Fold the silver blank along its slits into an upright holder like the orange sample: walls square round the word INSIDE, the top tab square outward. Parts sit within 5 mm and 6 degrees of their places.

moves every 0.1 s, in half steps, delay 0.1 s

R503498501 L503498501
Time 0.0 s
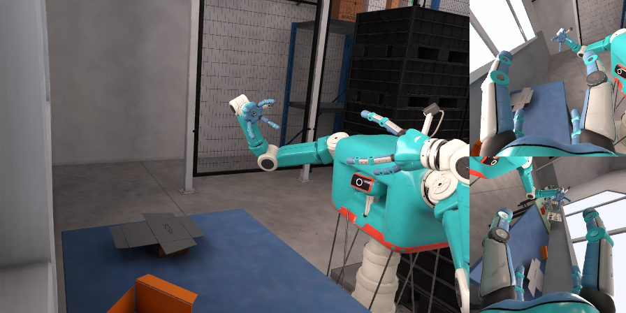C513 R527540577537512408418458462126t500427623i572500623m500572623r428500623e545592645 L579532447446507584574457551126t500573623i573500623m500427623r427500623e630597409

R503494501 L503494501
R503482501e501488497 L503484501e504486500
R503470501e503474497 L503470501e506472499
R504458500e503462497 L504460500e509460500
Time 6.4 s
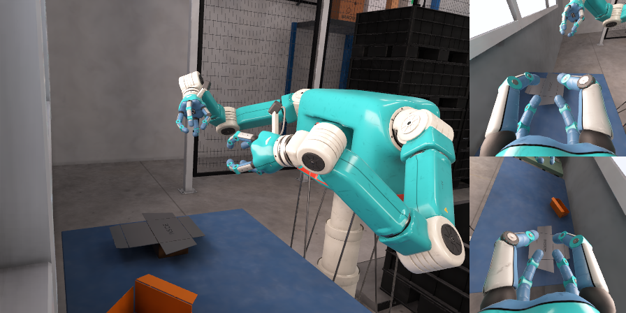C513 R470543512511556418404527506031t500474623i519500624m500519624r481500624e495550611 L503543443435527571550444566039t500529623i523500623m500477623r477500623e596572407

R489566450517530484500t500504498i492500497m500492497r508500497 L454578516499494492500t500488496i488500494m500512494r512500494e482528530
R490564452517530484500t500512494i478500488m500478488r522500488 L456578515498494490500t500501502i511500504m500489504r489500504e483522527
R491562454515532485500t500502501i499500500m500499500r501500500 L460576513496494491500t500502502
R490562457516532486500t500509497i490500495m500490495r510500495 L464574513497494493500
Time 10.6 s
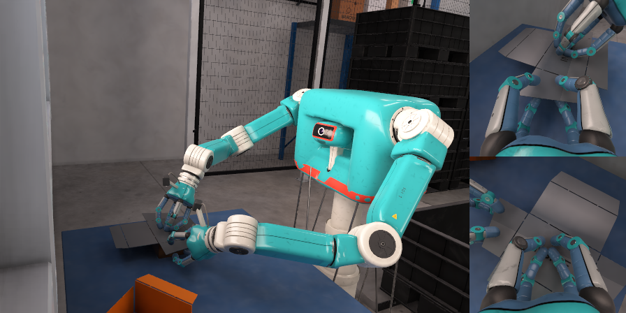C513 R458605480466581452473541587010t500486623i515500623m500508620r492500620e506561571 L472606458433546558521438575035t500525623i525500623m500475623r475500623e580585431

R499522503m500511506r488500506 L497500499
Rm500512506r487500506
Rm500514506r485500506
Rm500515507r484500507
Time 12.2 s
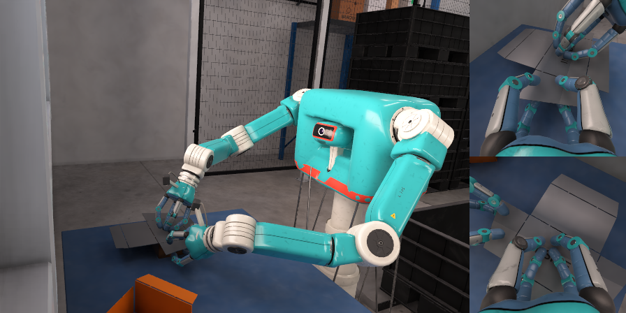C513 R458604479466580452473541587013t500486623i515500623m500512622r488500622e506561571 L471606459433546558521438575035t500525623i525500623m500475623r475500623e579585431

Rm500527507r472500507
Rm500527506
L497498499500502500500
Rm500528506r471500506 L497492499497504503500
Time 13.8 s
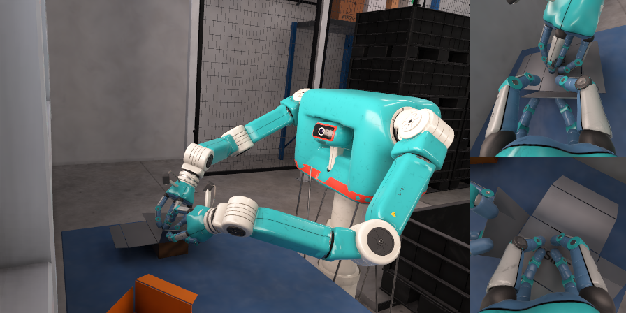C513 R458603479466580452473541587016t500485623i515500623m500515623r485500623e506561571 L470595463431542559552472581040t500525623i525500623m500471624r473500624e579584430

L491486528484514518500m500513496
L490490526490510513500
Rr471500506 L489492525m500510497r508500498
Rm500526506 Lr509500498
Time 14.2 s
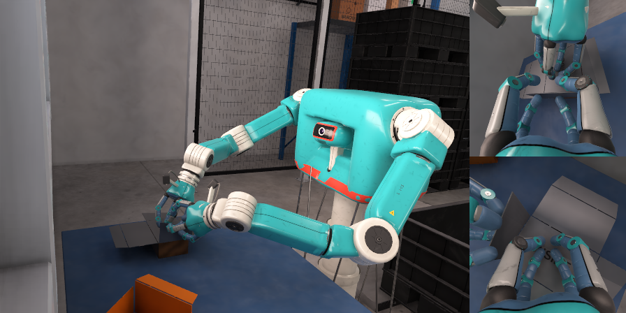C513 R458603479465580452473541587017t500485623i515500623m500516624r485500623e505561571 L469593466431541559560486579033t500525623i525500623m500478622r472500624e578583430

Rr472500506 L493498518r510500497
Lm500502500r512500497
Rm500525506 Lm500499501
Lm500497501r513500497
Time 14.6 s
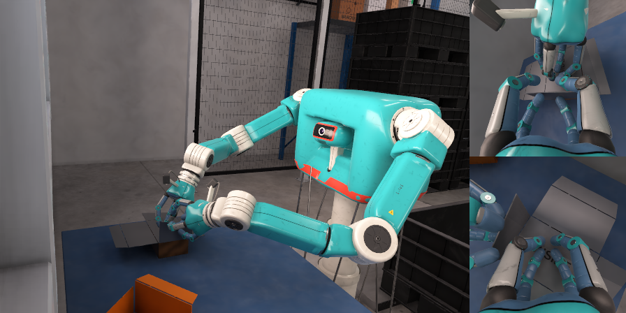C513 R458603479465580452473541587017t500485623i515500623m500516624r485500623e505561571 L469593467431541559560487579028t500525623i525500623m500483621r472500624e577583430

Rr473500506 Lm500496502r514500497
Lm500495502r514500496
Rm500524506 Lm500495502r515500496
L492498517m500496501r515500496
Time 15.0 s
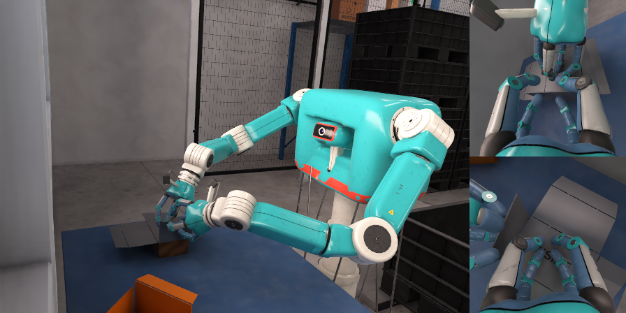C513 R458603479465580452473541587017t500485623i515500623m500516624r485500623e505561571 L469593467431542559560487579032t500525623i525500623m500479622r472500624e577583430

Lr516500496
L492496517505500502500m500498500
Rm500523506r474500506 L492496517r516500495
Lr517500495
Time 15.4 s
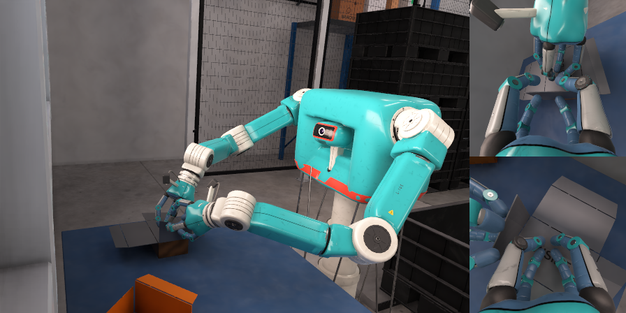C513 R458603480465580452473541587017t500485623i515500623m500516624r485500623e505561571 L469593467431541559560487579035t500525623i525500623m500476623r473500624e577583430

hold
hold
Lr517500494
Rm500522506 Lr517500494
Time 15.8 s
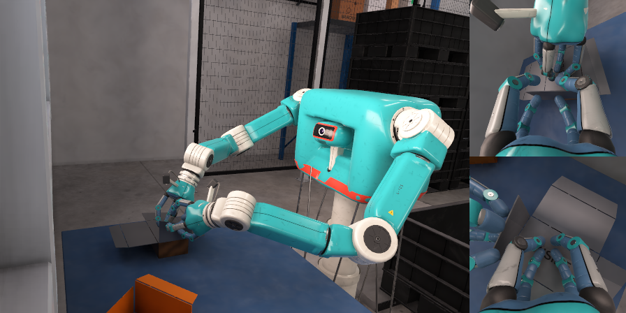C513 R458603480465580452473541587017t500485623i515500623m500516624r485500623e505561572 L469593467431541559560487579035t500525623i525500623m500476623r474500623e577583430

Rr475500506
Rm500522505
Lr508500498
Rm500521505 Lr503500500
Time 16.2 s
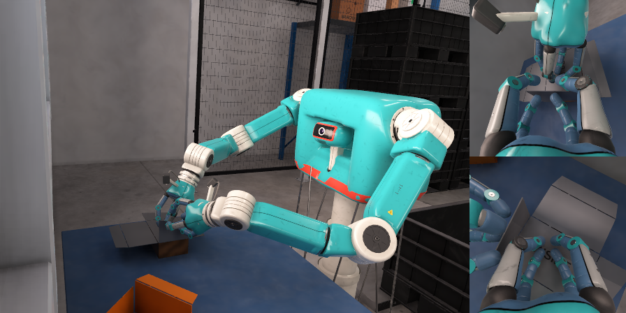C513 R458603480465580452473541587017t500485623i515500623m500516624r485500623e505561571 L469593468431540560560487579035t500525623i525500623m500476623r486500619e577583430

Lr500500501
Lr498500502
Rr476500506 L496502506501500497500r496500503
L498502501498500496500r494500504
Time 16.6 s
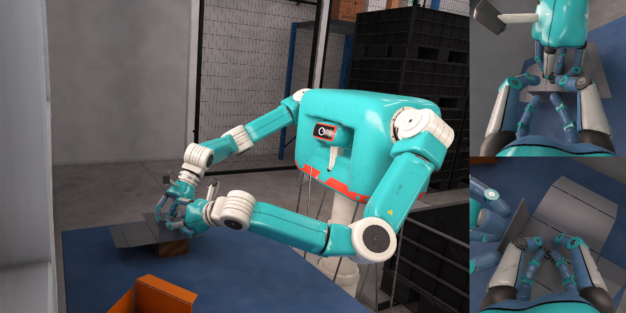C513 R458603480465580452473541587017t500485623i515500623m500516623r485500623e505561571 L469592468430540560560486579035t500525623i525500623m500476623r486500619e577583431

Rm500520506 L498504496497500488500r492500504
L496508495493502475500r491500504
L492508497492502466500r491500503
Rm500519505 L491508500491500465500r496500500
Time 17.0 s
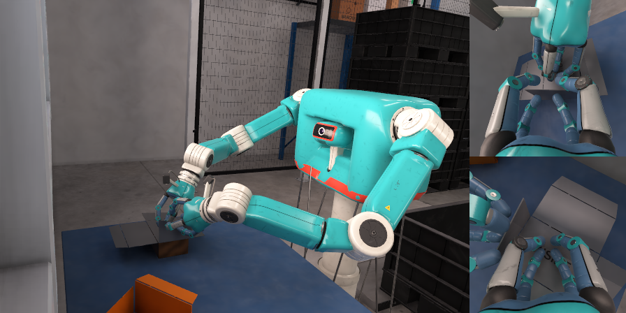C513 R458603480465580451473541587017t500485623i515500623m500516624r485500623e505561571 L468593467437551558559482579035t500525623i525500623m500476623r478500624e574580429

L493510499491498465500
Rr477500506 L494512501493500468500
L494514501494500476500
L494514501496500486500
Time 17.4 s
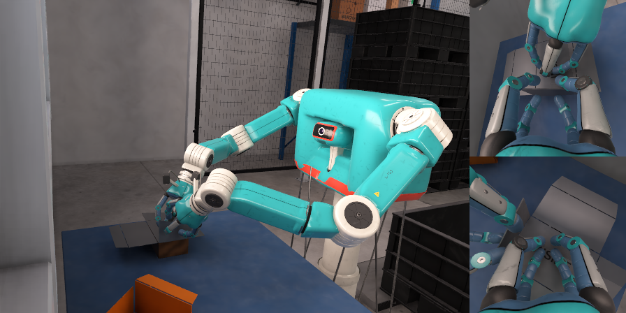C513 R458603480465580451473541587017t500485623i515500623m500516624r485500623e505561571 L468596468451568555553474580035t500525623i525500623m500476623r476500623e566572429

Rm500518505 L497516499
L498514501
L498508501499500498500
Rr478500506 L497504499
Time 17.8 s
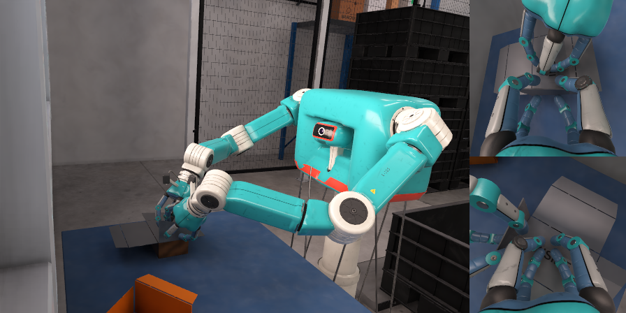C513 R458603480465580451473541587017t500485623i515500623m500516624r485500623e505561571 L467599468453570554552473581035t500525623i525500623m500476623r476500623e564570430

hold
Rm500517505
hold
L498500496
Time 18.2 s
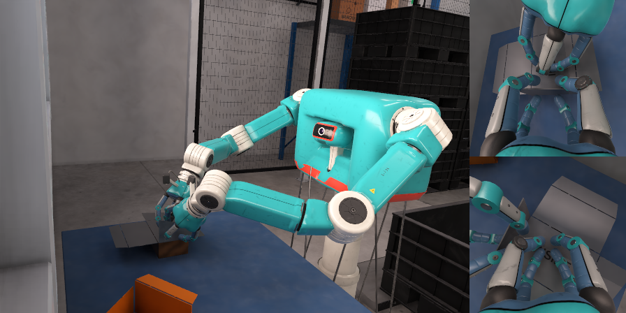C513 R458603480465580451473541587017t500485623i515500623m500516624r485500623e505561571 L467599468454571553552473581035t500525623i525500623m500476623r476500623e563570430

L499500494
Rm500516505 L502500490
Rr479500506 L502500490
L502500490
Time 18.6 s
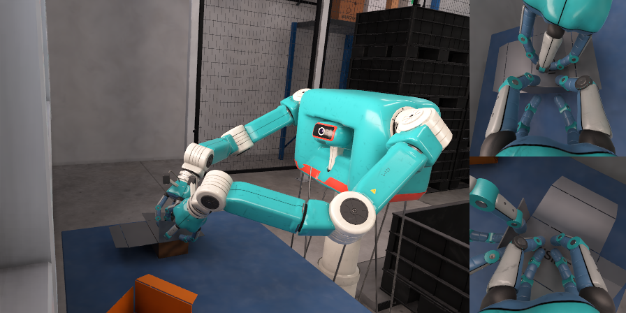C513 R458603480465580451473541587017t500485623i515500623m500516624r485500623e505561571 L468599467454571554552473581036t500526623i525500623m500476623r476500623e564570430

L502500490
L501502488t500498499
Rm500515505 Lt500497499i499500500
Rr479500505 Lt500496499
Rr480500505 Lt500495499
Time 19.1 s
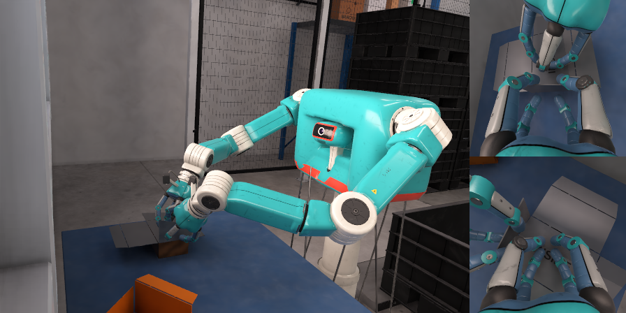C513 R458603480466580451473541587017t500485623i515500623m500516624r485500624e505561571 L468599466454570554552473581038t500527624i526500624m500476623r476500623e564570429

hold
Rm500515504 Lt500494498i498500499
hold
Rm500514504 L501502488t500494498
L503502488t500493498
Rm500514505 L504502485i498500499
Rr481500506 L504502483t500493497
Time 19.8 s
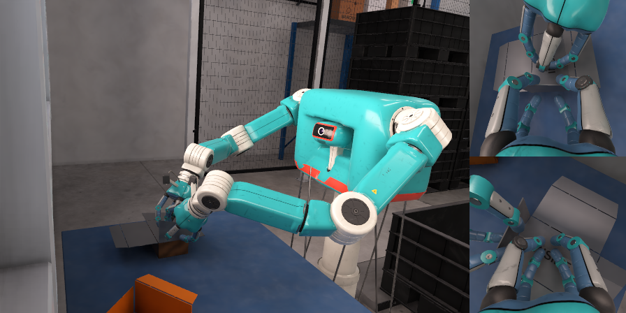C513 R458603479466580451473541587017t500485623i515500623m500516623r485500623e506561571 L468599466454570554552473581037t500526624i525500623m500476623r476500623e564570429

Rm500513505
Lt500493497
Lt500493497
L501502487
Lt500492497
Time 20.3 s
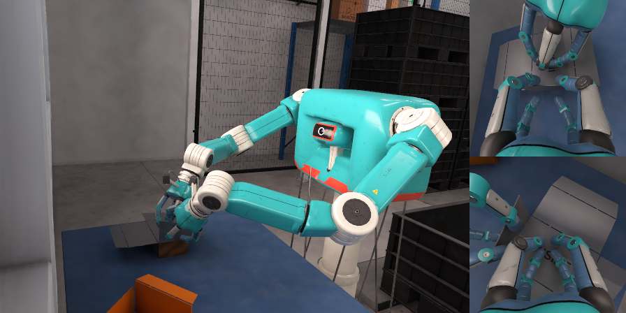C513 R458603479466580451473541587017t500485623i515500623m500516623r485500623e506561571 L469599466453570554552472581037t500526623i524500623m500476623r476500623e565571429

Li499500500
Rm500512505 L501502488
R501526506t500493500i507500500m500520504r474500504 L501496493t500497499i501500500m500505500r505500500
R499510507t500490500i510500500m500525503r469500503 L500480500500500500500t500499499e499500503
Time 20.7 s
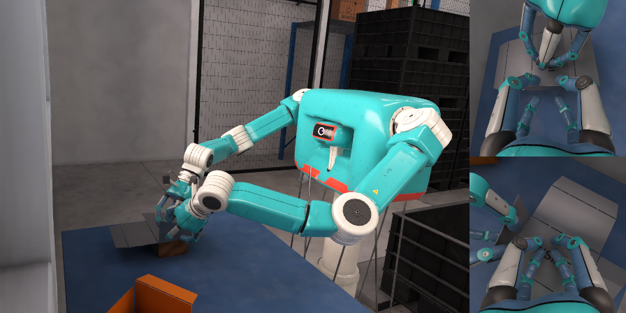C513 R458603480466580451473541587017t500485623i515500623m500515623r485500623e506561571 L469598466453570554552472581036t500525623i524500623m500476623r476500623e565571429

R499496512499498498500m500527502r467500502 L502466505503498501500r505500500
R500486520492492501500m500525502r469500502 L511464510506494499500m500505500r505500500
R498486536487488506500m500518500r477500500 L520472511508492499500t500501501m500505500r505500500
R496484561484486507500m500510500r485500500 L531482510510490498500m500505500r505500500
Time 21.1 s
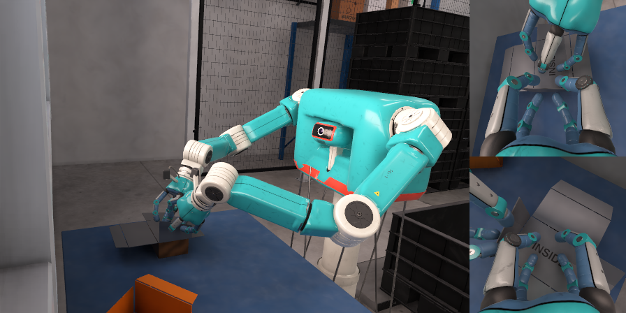C513 R458600482467578447470544584047t500476623i524500623m500536625r463500625e504561575 L470593467452569554549470582030t500524622i525500623m500481623r481500623e566571428

R496484585481484506500m500502499r494500499e489528614 L539492509510490498500m500505500r505500500
R496484600481484506500m500488499r502500500e497522626 L543496509510490498500t500501500m500505500r505500500
R497488602482484508500m500484498r516500499e506520622 L547498512510490498500m500505500r506500500
R496494591482484508500m500486499r519500499e515516609 L550502515512488497500t500499500r504500500
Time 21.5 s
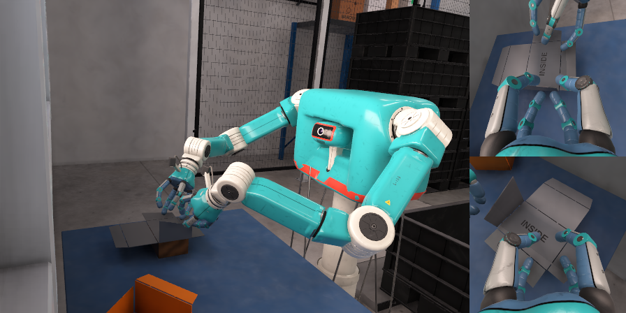C513 R457597500470569434458553574048t500476623i525500623m500537625r455500625e503567597 L478591469449566555542463583025t500526623i525500623m500487623r487500624e573575425

R499504577481484506500m500491499r517500499e520512590 L552508519512488497500t500486495i483500493m500516490r516500490
R497514563481484506500r510500499 L553512527510490498500t500497500i499500501m500503500r502500500
R499524548482484508500 L552520534510490498500t500496500i498500501r499500501
R497528534482486508500 L548526534510490498500t500500502i501500503
